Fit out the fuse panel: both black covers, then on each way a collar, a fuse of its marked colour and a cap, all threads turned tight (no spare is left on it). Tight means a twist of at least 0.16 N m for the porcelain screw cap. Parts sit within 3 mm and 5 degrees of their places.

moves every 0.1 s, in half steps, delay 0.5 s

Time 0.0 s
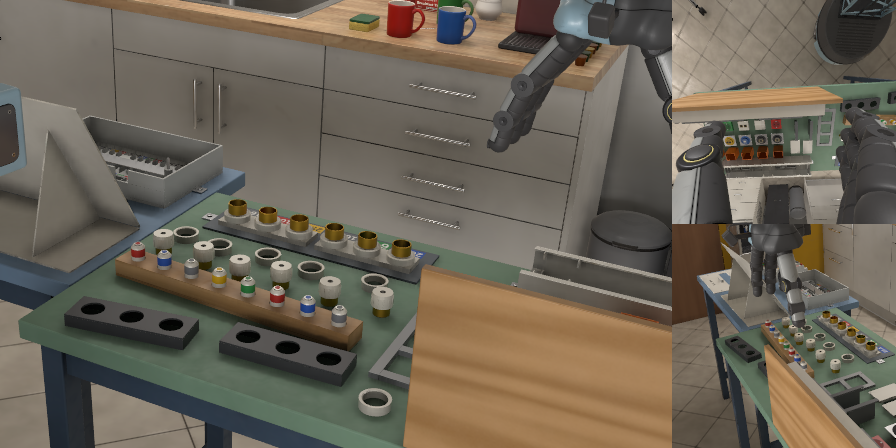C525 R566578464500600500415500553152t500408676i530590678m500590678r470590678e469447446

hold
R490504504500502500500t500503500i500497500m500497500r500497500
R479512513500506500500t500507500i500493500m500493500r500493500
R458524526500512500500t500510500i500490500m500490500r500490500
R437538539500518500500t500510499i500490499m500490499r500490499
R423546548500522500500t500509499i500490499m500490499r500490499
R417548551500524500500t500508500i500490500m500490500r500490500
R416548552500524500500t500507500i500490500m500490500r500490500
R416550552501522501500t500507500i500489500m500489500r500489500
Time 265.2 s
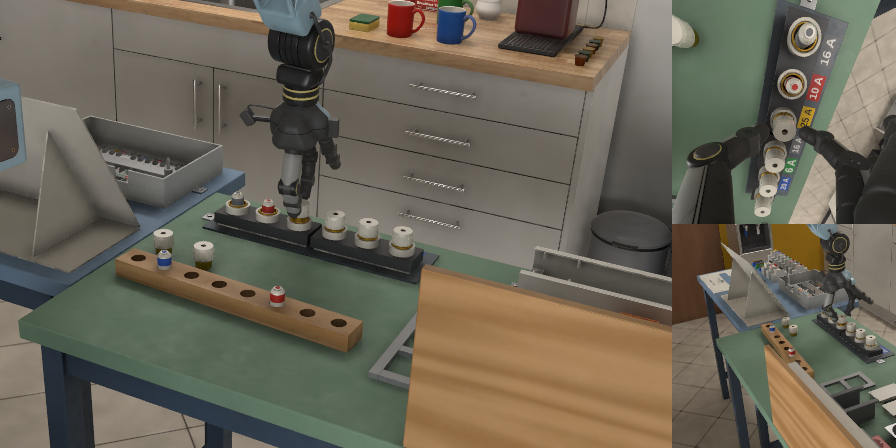C525 R495664623501600508509492599039t500468676i530624657m500530678r470623658e458506552

R500502500500402500500i500501499
R500502503500404500500
R500502503500406500500
R500504503500406500500
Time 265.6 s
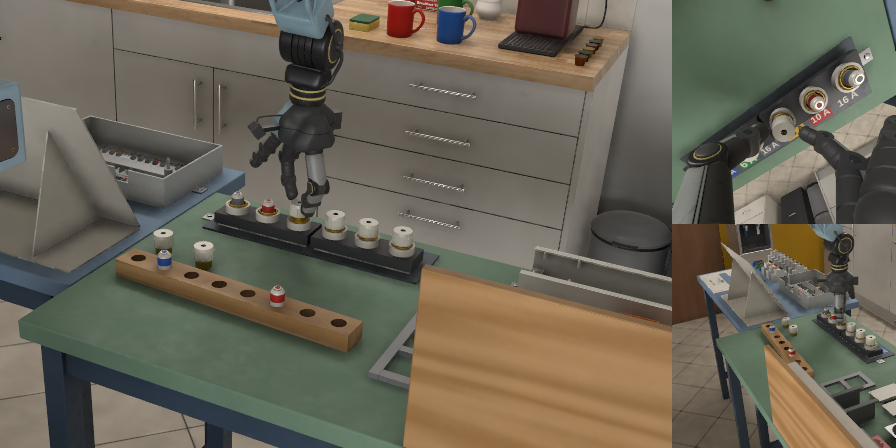C525 R496664623495600506434492575039t500468676i530624658m500530678r470623658e470511545

R499504501500406500500
R499508501500408500500t500501500
R499506501500416500500t500504500m500496500
R500506500500426500500t500505500m500493500
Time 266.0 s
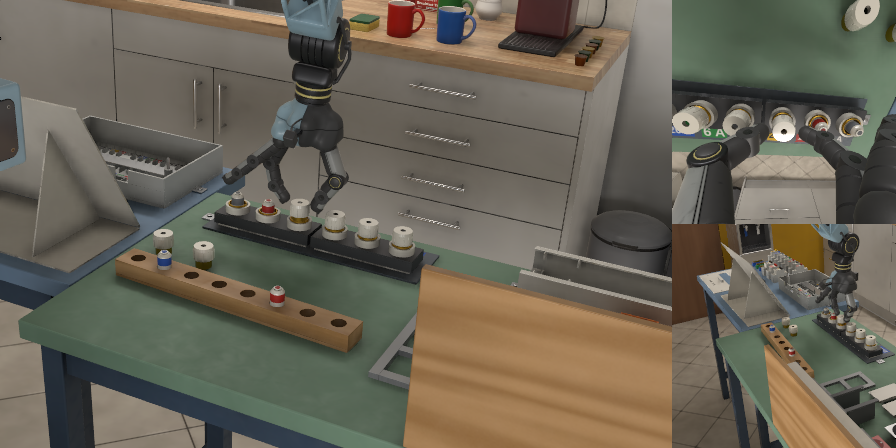C525 R496664623493600501401493514039t500468676i530623658m500530678r470623658e476517540

R500502500500452500500t500505500m500491500
Rt500505500m500496500
Rt500501500i500501499m500499500
Rt500505498i500499501m500492497r500499500
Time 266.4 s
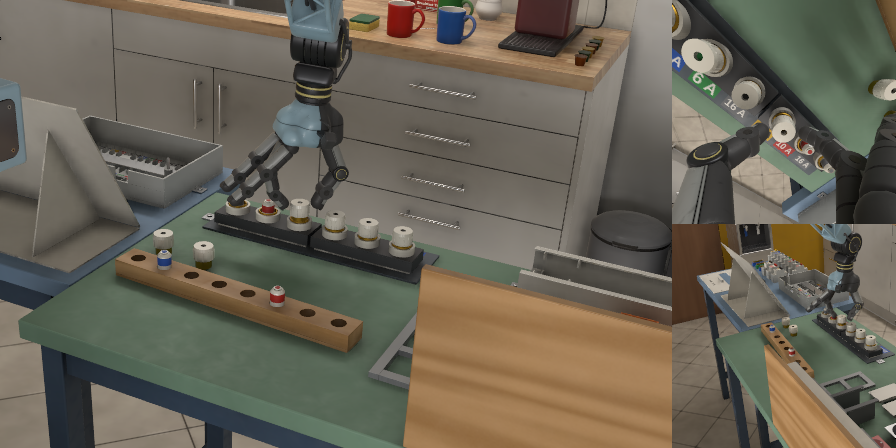C525 R496666624493600497410492457038t500469676i530623658m500530678r470623658e479524538

R500502500500502500500t500509497i500495504m500485495r500495504
R500500500500522500500t500511496i500492507m500483494r500492506
R500500500500550500500t500511496i500491507m500483494r500493505
R499500499500574500500i500492506r500495503
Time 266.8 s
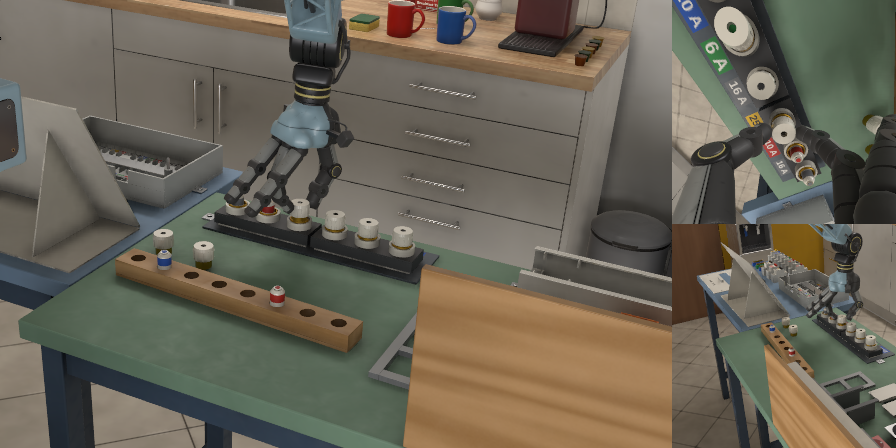C525 R496666624494600495421492439030t500472676i530623658m500525678r470623658e480525538

R500500497500590500500t500511497i500492506r500499501e482472513
R500500497500598500500i500492505r500501499
R500500497500600500500
R499500496500598500500
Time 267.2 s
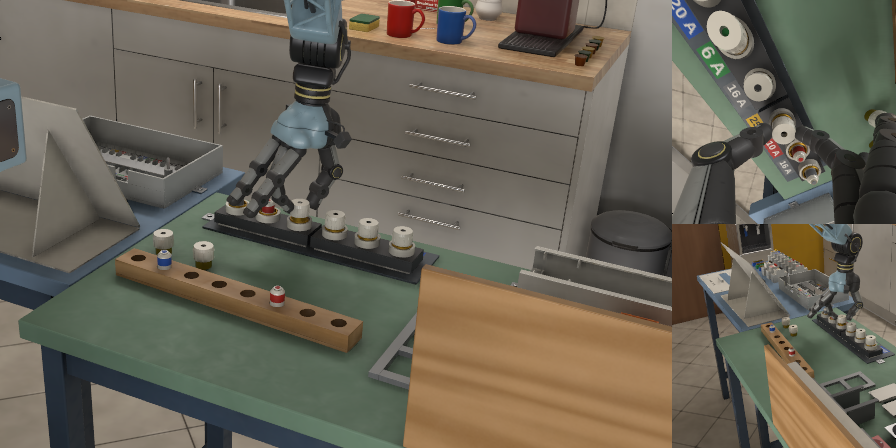C525 R496666624493600497412492454027t500473675i530616664m500524677r470611668e479524539

R499500496500598500500i500496502r500503498
R497500497500598500500i500495503
R497500497500598500500
R496500496500598500500i500496502
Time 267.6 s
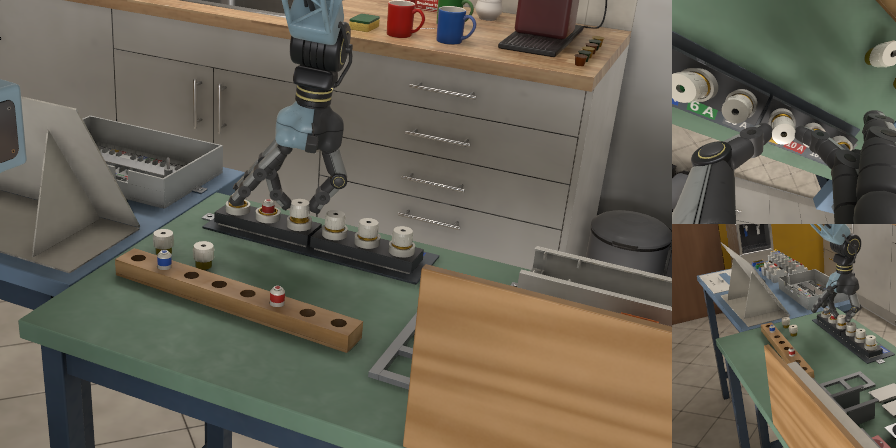C525 R496666623492600502402492520027t500473675i530606671m500524677r470605672e475518541

R494500497499600501500
R494500497499602501500
R496500499499602499500i500498501
R494500500499602499500
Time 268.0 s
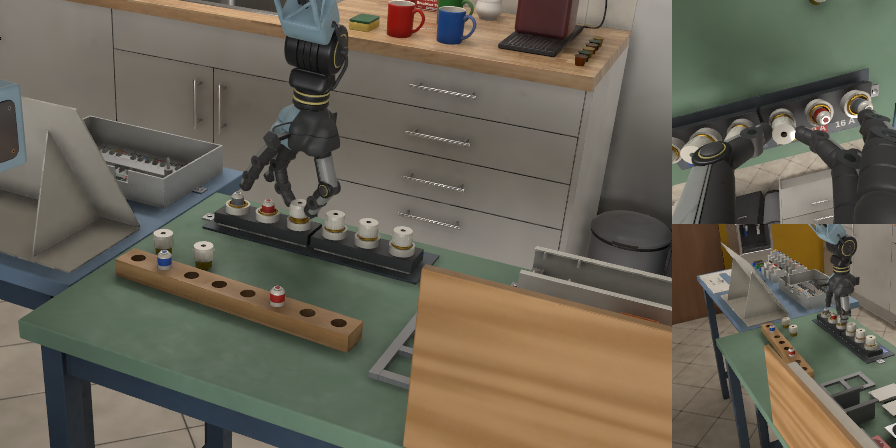C525 R495666623495600507440492579027t500473675i530601674m500524677r470604673e469512546

R494500500500602500500
R494500500500604500500
R496500501500604500500
R496500501500600500500
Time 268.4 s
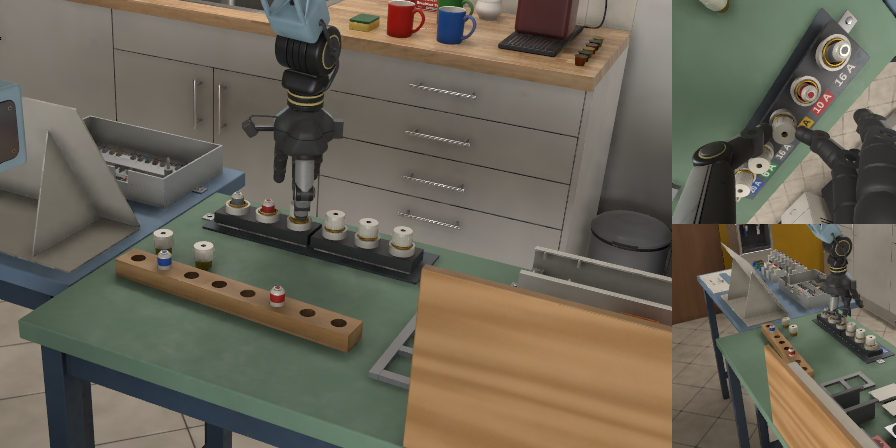C525 R495666623502600508519492598027t500474675i530598675m500524677r470604673e458508553

R497500503499598501500
R497500503499598501500
R497500503500598500500
R497500503499598499500
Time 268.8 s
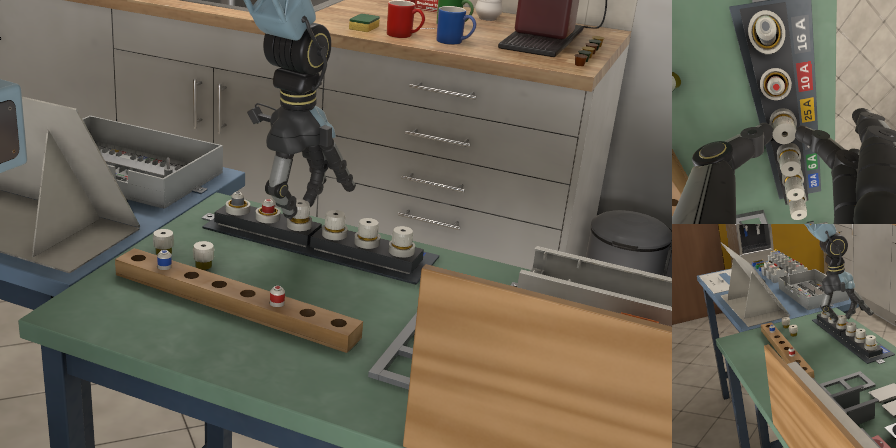C525 R495666623506600505581492558027t500474675i530598676m500524677r470604673e445508561

R499500504500596500500
R500500503500594500500
R500500503500594500500
R500500503500594500500
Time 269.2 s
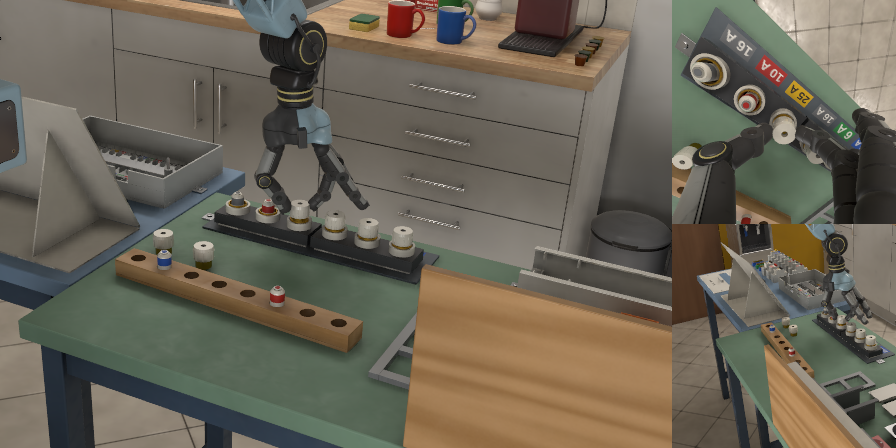C525 R495667623508600500600492499027t500474675i530598676m500524677r470604673e433513568

R500500503500594500500
R501500501501594501500
R501500501501594501500
R501500499500594500500e486530509
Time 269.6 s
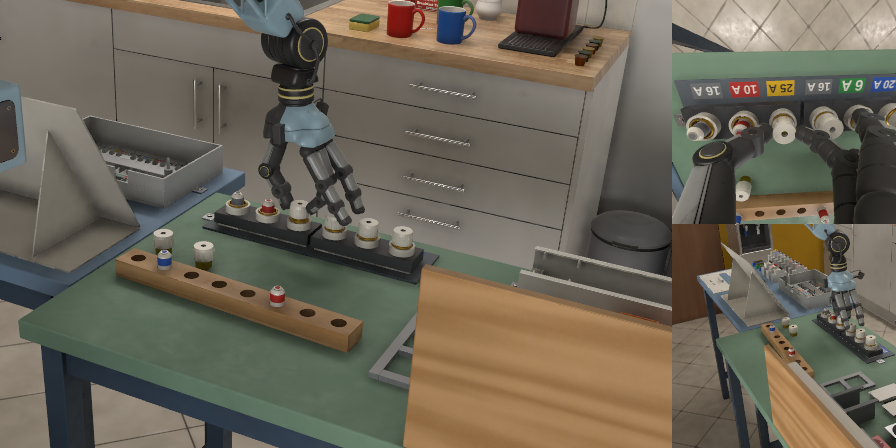C525 R495667623506600495576492435027t500474675i530597676m500524677r470605673e425519572

R501500499500594500500t500508497i500499500m500485495r500503498e468542513
R500500500500586500500t500504499m500494498r500501499e470544513
R500500500501572501500t500500499i500501500m500501500r500501500
R501500499501546501500t500499500i500501500
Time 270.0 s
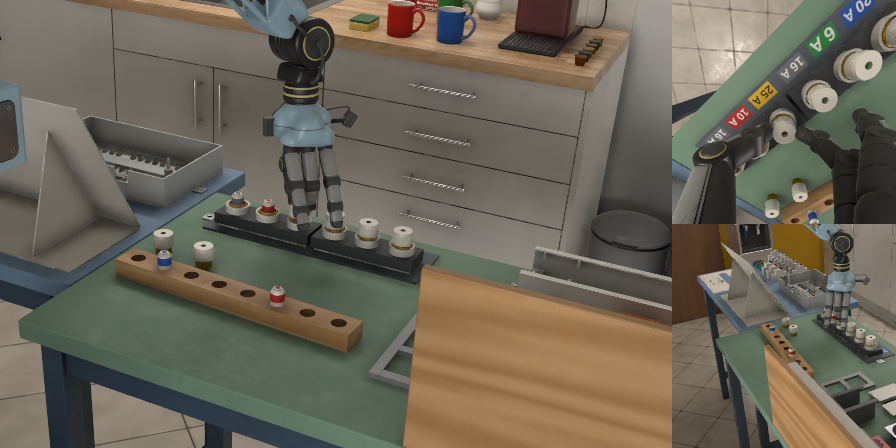C525 R495667623501600492517492402027t500474675i530597676m500524677r470605673e422525574

Rm500501500r500502499
R500500500500504500500t500499500
R500500500t500497500i500501499m500502500r500501500
Rt500495500m500504500r500501499
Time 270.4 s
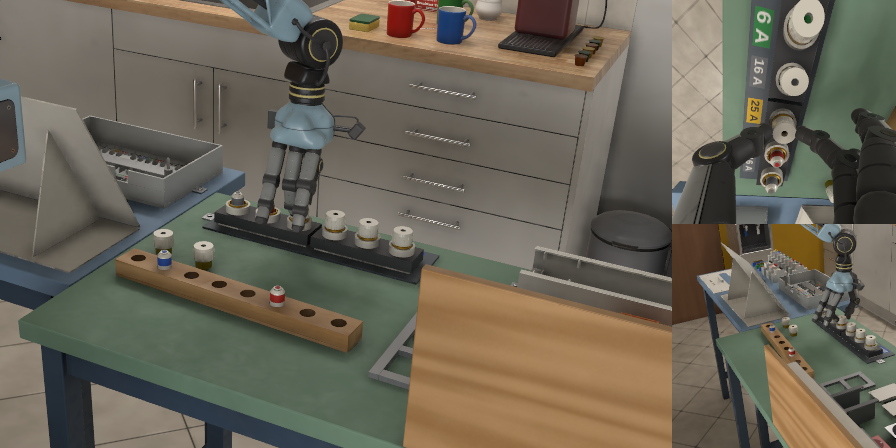C525 R495667623497600493457492410029t500473676i530597676m500525678r470603674e417533576

Rt500496500m500504500
Ri500511494m500502500r500508494
R499498499500488500500i500516490r500515490
R499496499499462499500t500499500i500516490r500514490
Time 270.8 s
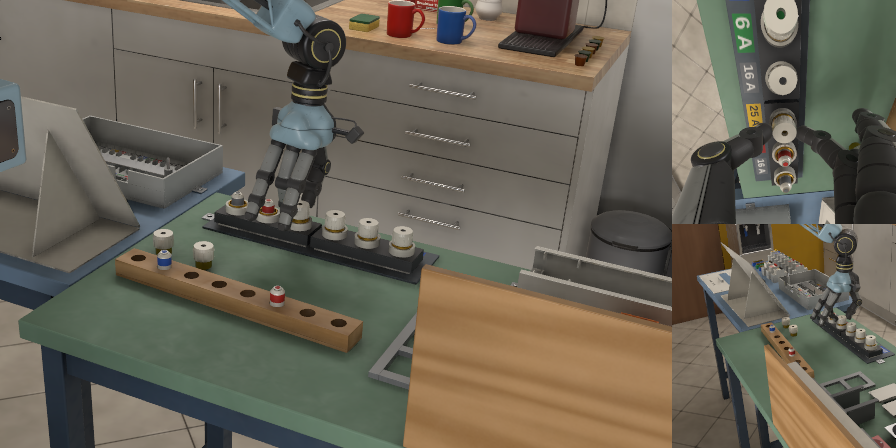C525 R495667623496600493449492415032t500472676i530598676m500527678r470605672e417533576

R499492499499438499500i500515489r500517487
R499490499500420500500i500511491e528454488
R499488499500410500500i500508493e546438481
R500488500500404500500e537446482
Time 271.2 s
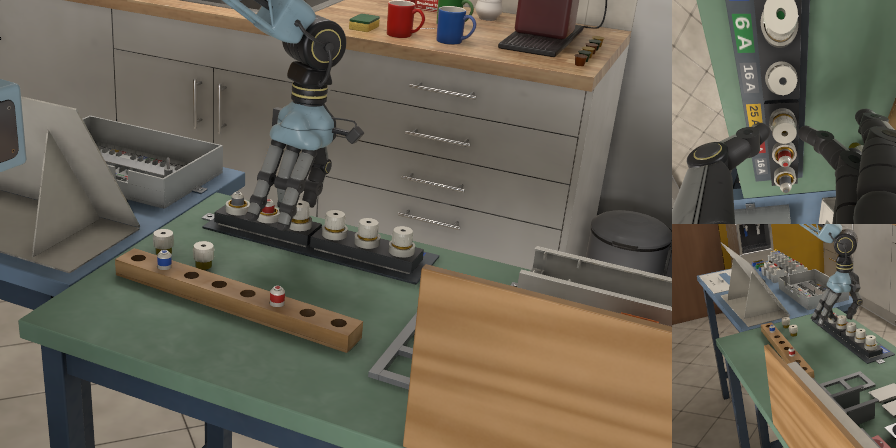C525 R495667623496600493454492411039t500468676i530610668m500530678r470609670e417532576

R497496500500404500500r500504496
R496500501500406500500r500503497
R499500499499406499500r500503497
R501498499500404500500r500504496
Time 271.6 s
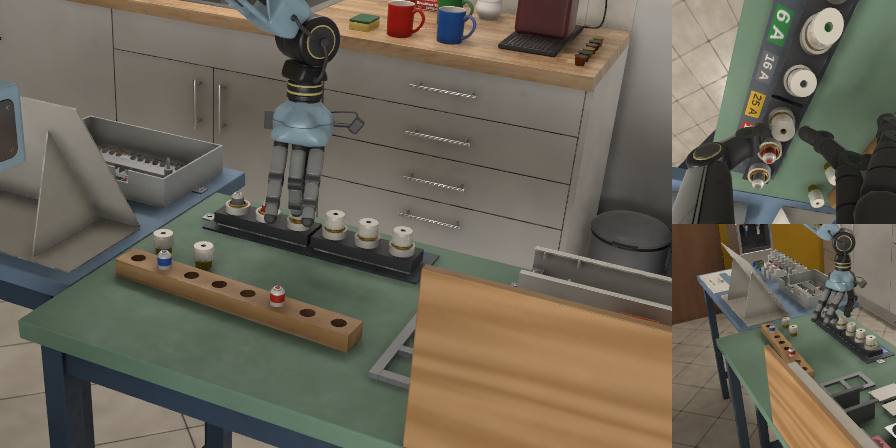C525 R495665623500600492504492400039t500468676i530622659m500530678r470621660e422524574

R500500497500404500500
R499500499500406500500
R500498497500406500500
R500498497500402500500
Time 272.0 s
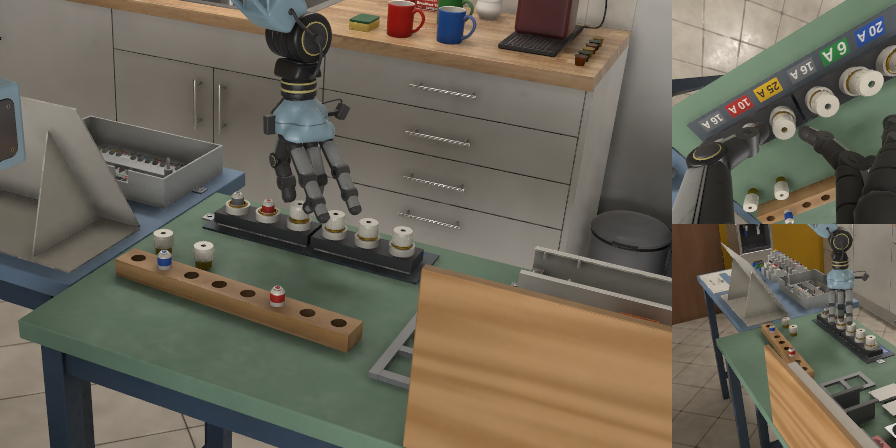C525 R495664623506600494567492426039t500467676i530624657m500530678r470622660e426517571

R500498497500400500500
R500500497500402500500
R501500499500402500500
R503502497500400500500
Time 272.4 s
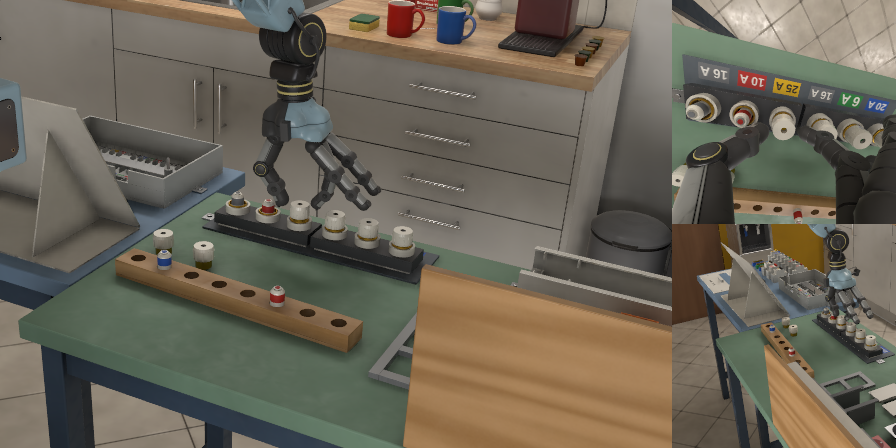C525 R495664623508600499600492496039t500467676i530624657m500530678r470622660e433511567

R503500497499398501500
R504498499499398501500
R503500500501400501500
R501500499501400501500
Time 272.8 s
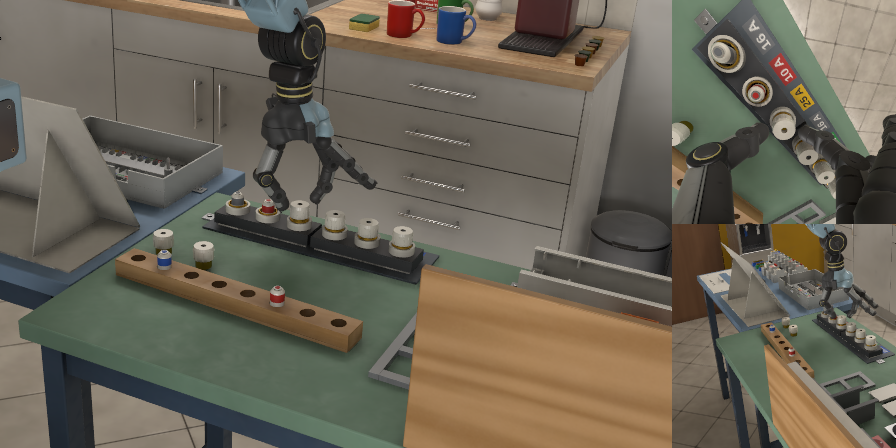C525 R495664623507600504582492557039t500467676i530624657m500530678r470622660e444507561

R501500499499402501500
R503500500499402501500
R503502500500404500500
R503500500500404500500
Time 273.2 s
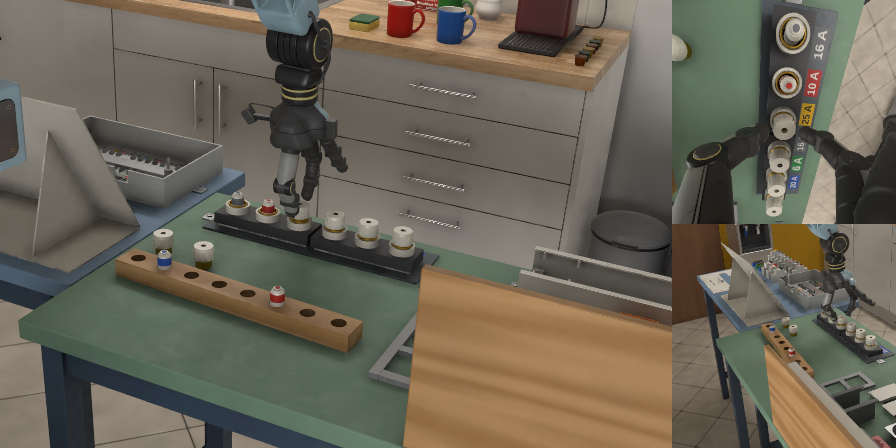C525 R495664623502600508522492597039t500467676i530624657m500530678r470622660e458506553

R500502500500404500500
R500506503499402499500
R501508504499402499500
R499510501497402497500
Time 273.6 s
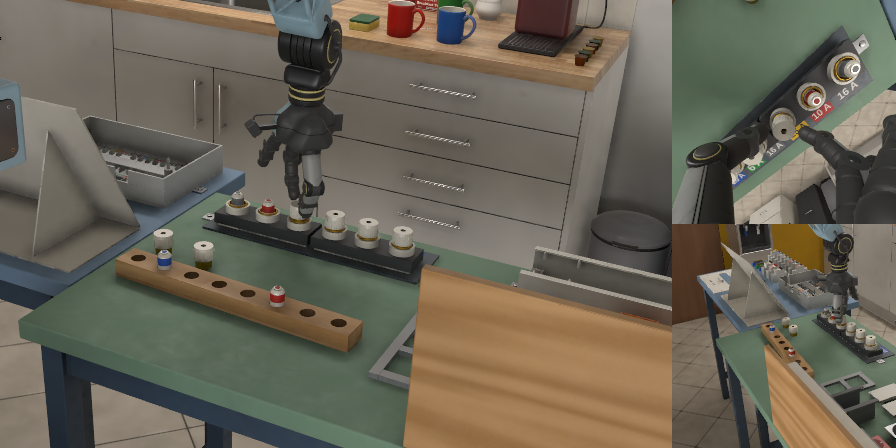C525 R496664623497600507452493587039t500467676i530624657m500530678r470622660e469510545

R499510501499406496500t500502500m500498500r500503497
R499510501501416496500t500506500m500494500
R499506501500438497500t500509500m500491500
R500504500501468499500t500504500m500496500
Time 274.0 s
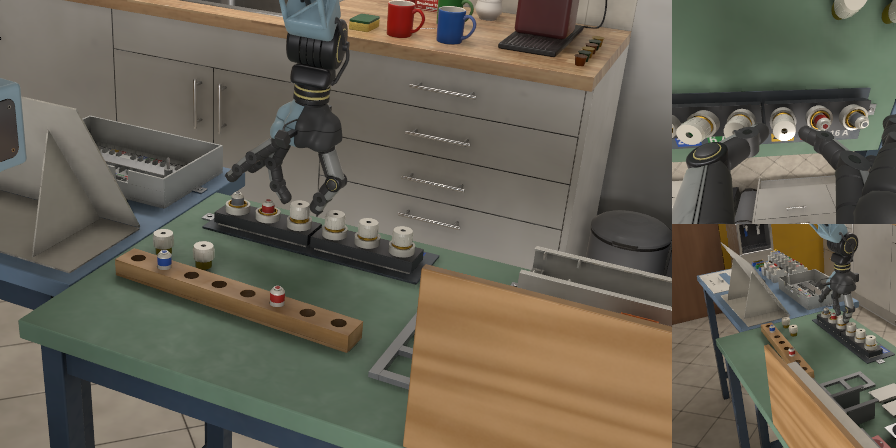C525 R496665623494600502406494534039t500467676i530624657m500530678r470622660e476517541

R500502500t500501500m500499500
R500500500500500500500t500504498i500498502m500492497r500502498
Rt500508497i500494505m500485495r500498501
Rt500511496i500493506m500482493r500494504
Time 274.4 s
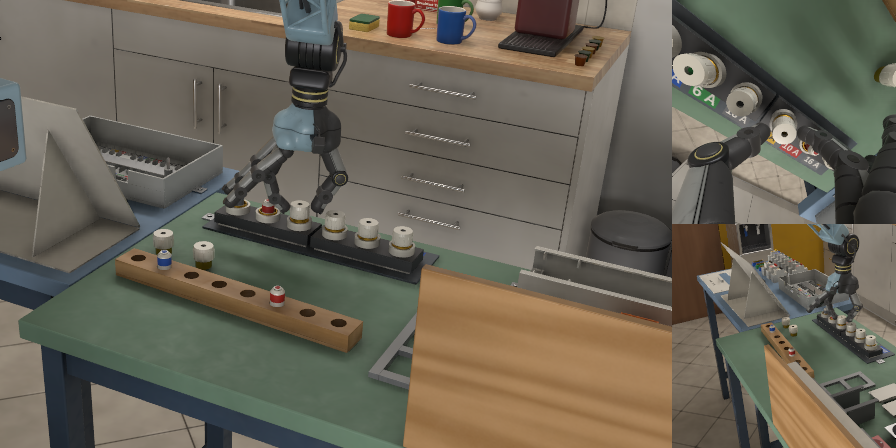C525 R496667624496600499403496475031t500472676i530624657m500526678r470621660e478522539

R500500500500512500500t500514495i500492506m500477491r500494505
R499500499500536500500t500515495i500492506m500476491r500496503
R499500499500562500500i500492506m500475491r500498501
R499500499500582500500i500492505r500498501
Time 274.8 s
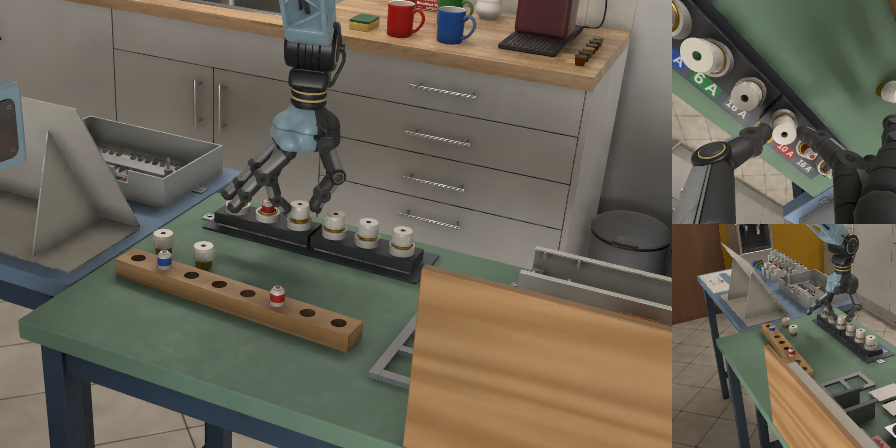C525 R496667624497600499404497471029t500473675i530622659m500526678r470619662e479522539

R499500499500592500500i500492505m500476491
R499500499500596500500i500492505
R499500499500596500500i500492505
R497500497500596500500i500492504r500504497
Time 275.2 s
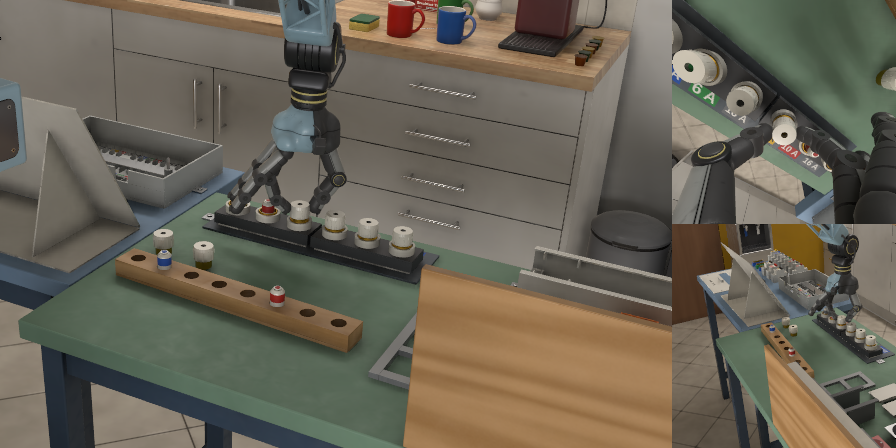C525 R496667624497600500400497502028t500473675i530611667m500524677r470607671e477521540

R497500497500598500500
R497500500500600500500i500495502
R497500500500600500500
R496498499500598500500
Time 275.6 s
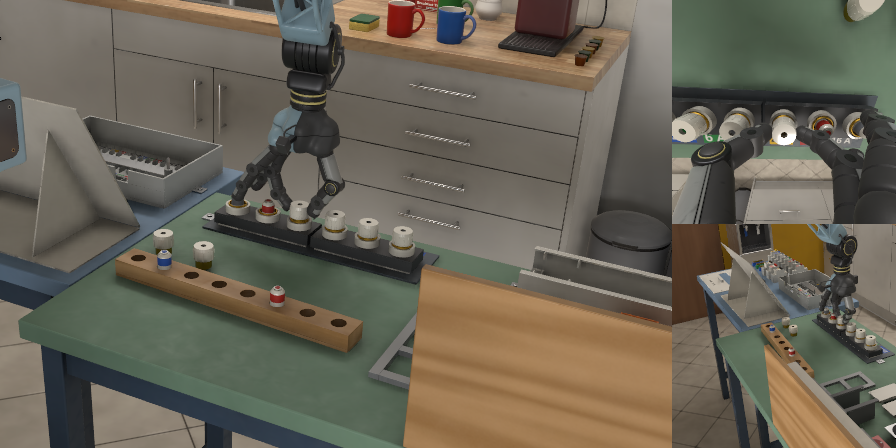C525 R496667623497600502420497559028t500473675i530603672m500524677r470604673e471516545

R497498500500600500500
R497500500500604500500
R496498501500604500500
R496498501500604500500
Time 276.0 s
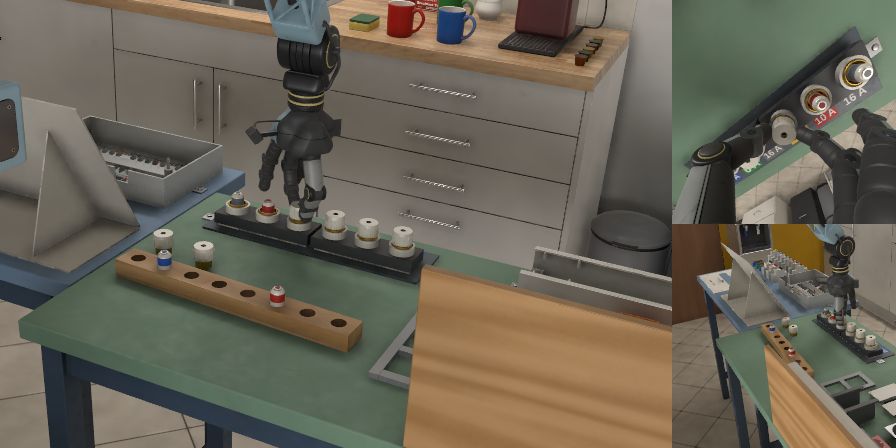C525 R495668623500600504479496598028t500473675i530596675m500524677r470602674e463512550

R496498501500604500500
R497498503500604500500
R499498501500602500500
R499498501500602500500
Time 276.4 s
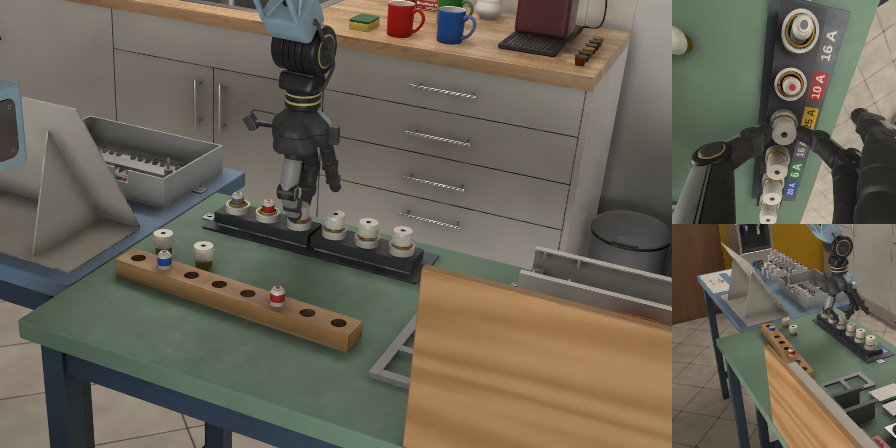C525 R495668623502600503551496586028t500473675i530596676m500525677r470602674e454511557

R500498503500600500500
R500498503500600500500
R499500499500600500500
R499502496500468500500t500513496i500499501m500475491
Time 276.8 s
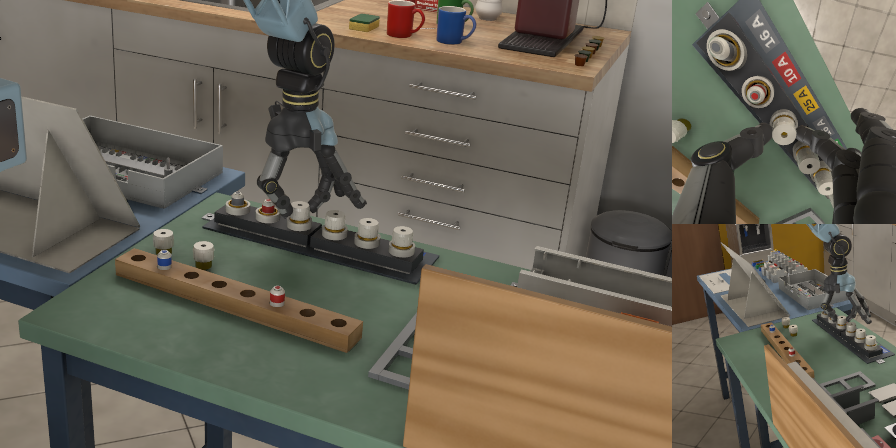C525 R495668623503600500598497518028t500473675i530596676m500525677r470602674e444512563

R496502496
hold
R498502493500480500500t500514495i500499500
hold
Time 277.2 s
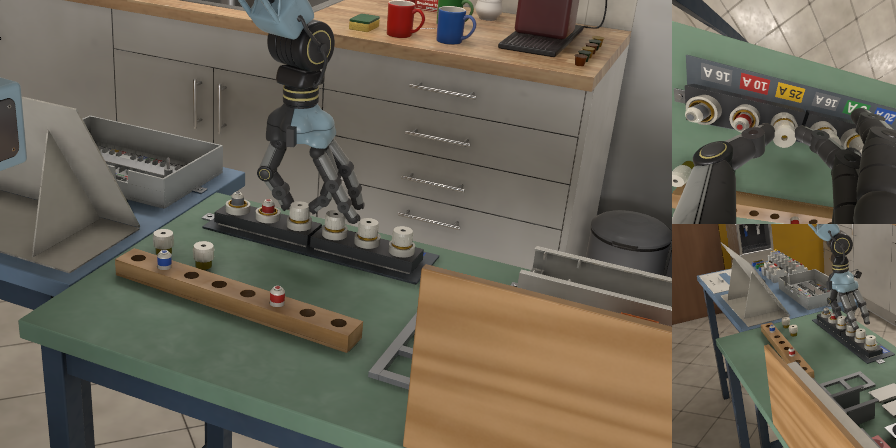C525 R496667625503600499590496457025t500476674i530596676m500524677r470601675e435516568

R498504493499504501500
R498506487499516501500
R498508484497524500500
R496508485497528500500
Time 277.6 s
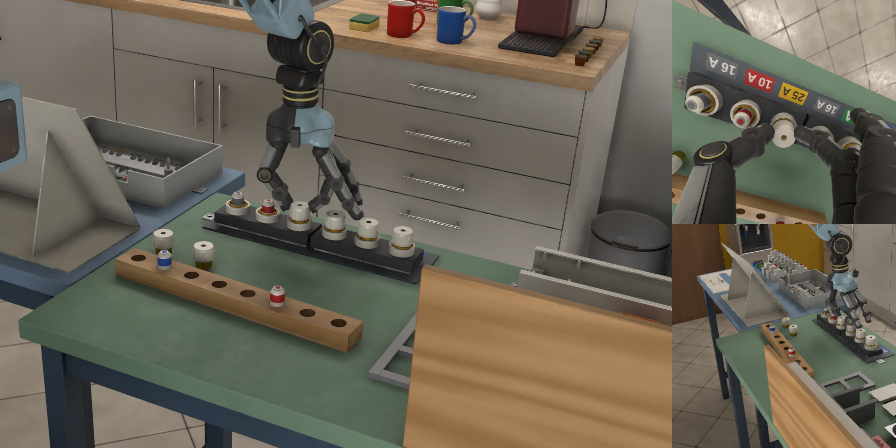C525 R495667625504600500599496487024t500476675i530594677m500523678r470601674e438514566

R496508485499524501500
hold
hold
R499498499500500500500
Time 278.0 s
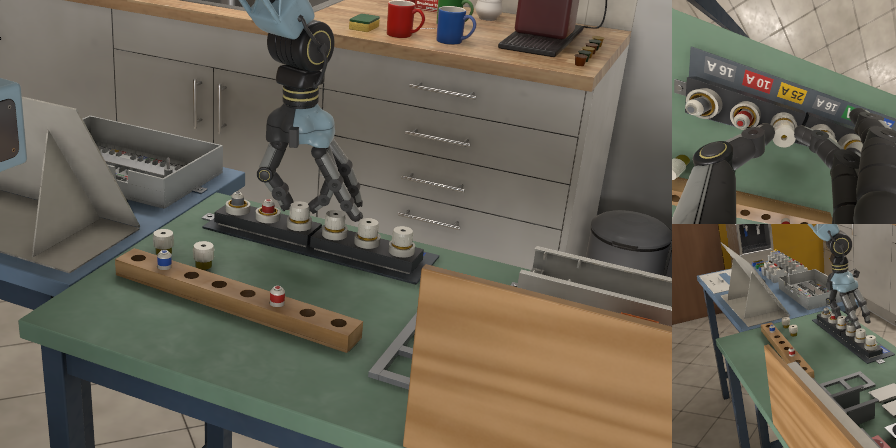C525 R495667625504600500597496477024t500476675i530594676m500523678r470601674e437514566

hold
Rt500515495
hold
R500500500500500500500
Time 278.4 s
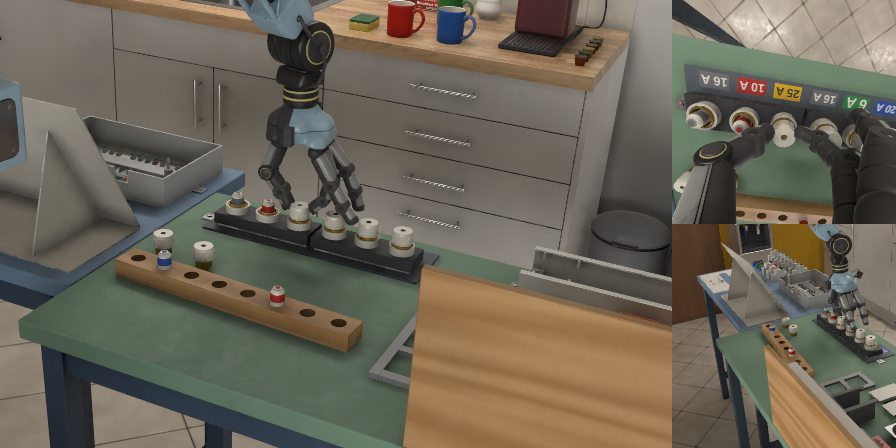C525 R496667625504600500594496466024t500476675i530594676m500523678r470601674e436514567

hold
hold
hold
hold
R497504492499498501500t500508498m500488496r500504498
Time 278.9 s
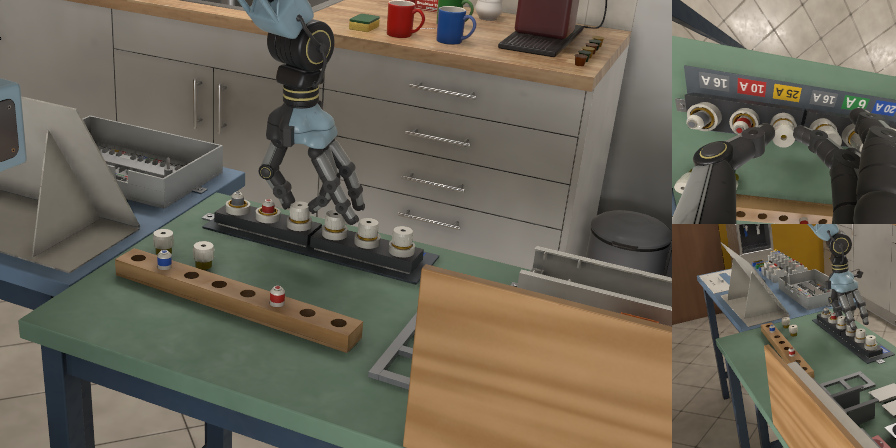C525 R496667625504600500594496465023t500476675i530594676m500522678r470601674e436514567

R494508486496498501500t500499500m500499500r500501500
R494510486m500501500
hold
Rt500500499m500499500
Rt500500499i500502499m500499500r500503498
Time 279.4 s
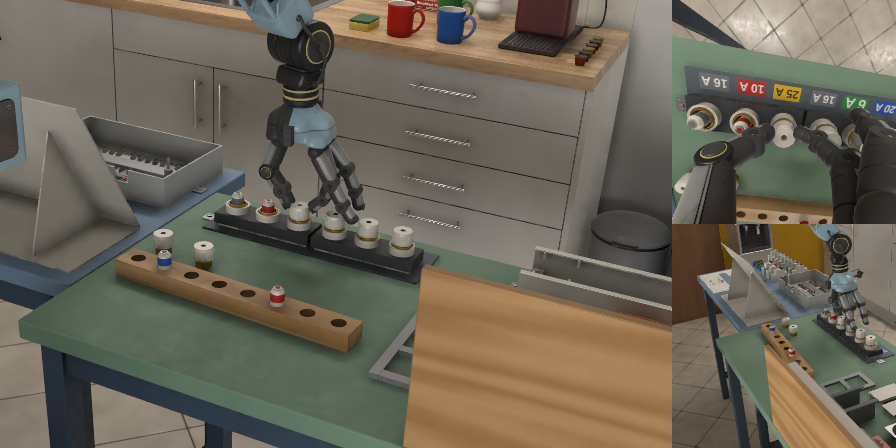C525 R496667625504600500594496466023t500476675i530594676m500523678r470602674e436514567

Rt500496500i500507497m500503499r500507496
Rt500493500i500518490m500504499r500513492
Rt500493501i500520488m500505499r500517488
Rt500497501i500518488m500502500r500512492
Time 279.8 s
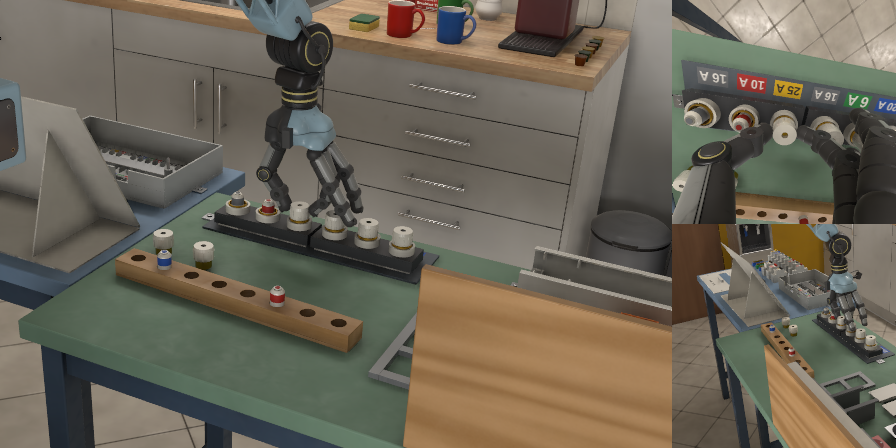C525 R495668623504600499594496466030t500473675i530594676m500527678r470600675e436515567

R499498499500496500500i500513491r500515488
R499494496499472496500i500509493r500511491
R499490496497444492500
R499486496498420493500r500504496
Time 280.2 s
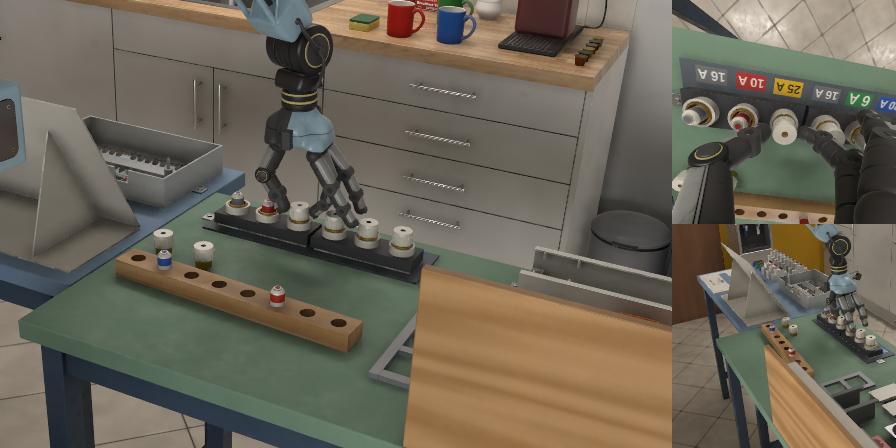C525 R495668623503600499594496466039t500468675i530609668m500530677r470609670e436515567

R500484497500408497500i500502498
R503486497500402500500i500501499
R503492497500400500500
R501500499500400500500
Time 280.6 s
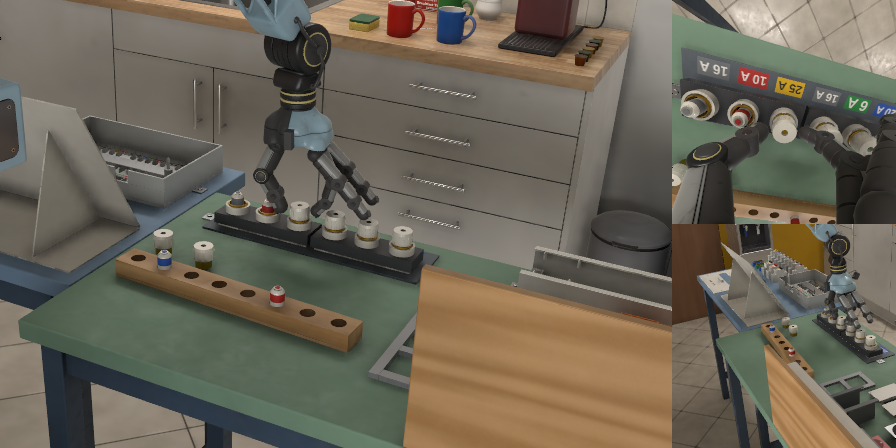C525 R495667622506600499599493486040t500467676i530623659m500531678r470622659e436513567

R501504499500400503500
R504506499500400503500
R504510499499400501500
R501514499496400501500t500501500
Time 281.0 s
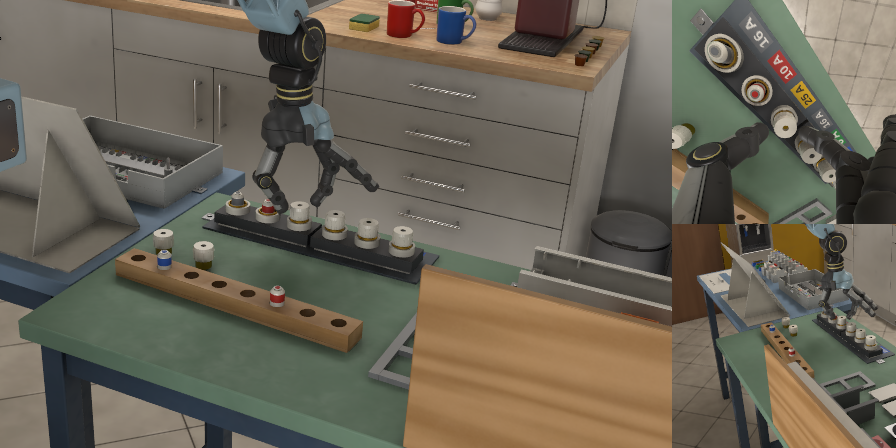C525 R495665622507600504584492553040t500467676i530624657m500531678r470624657e445506561

R500514500496408501500t500505500m500497501
R503512500499420501500m500493501
R503508500500448500500t500505500m500501500
Rt500505500
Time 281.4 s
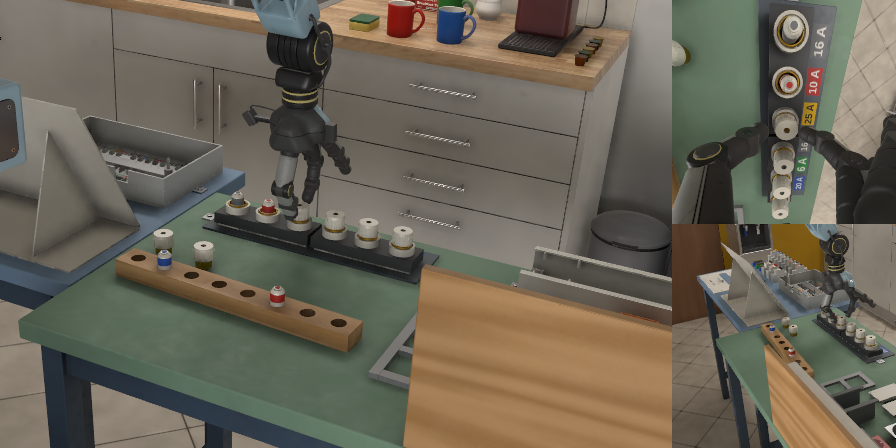C525 R495666622502600507526493596040t500467676i530624657m500531678r470624657e458508553

Rt500505500
Rt500501499m500496499
Rt500504498i500497502m500489497r500497503
Rt500509496i500493506m500480494r500494505
